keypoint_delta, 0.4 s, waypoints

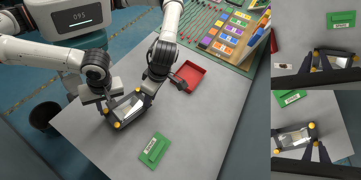R -76 539 254, 0 100 0, -94 0 -34, 21. L 96 539 305, -1 100 0, -56 0 -83, 30. Base. Camera 613, 6 84 55, 100 -7 0

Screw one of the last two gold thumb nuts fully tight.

R500500501478500474522500526 L499499500548501495455500505 B500500500
